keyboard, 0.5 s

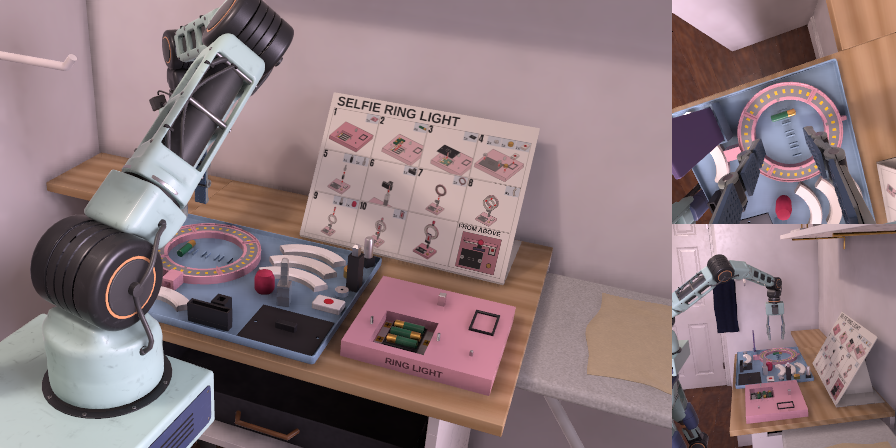R -236 631 1317, 0 100 -1, 40 1 92, 57. Base. Camera 754, 2 45 89, 100 -5 0

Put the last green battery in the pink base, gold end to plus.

> a10 f52 w7 q2
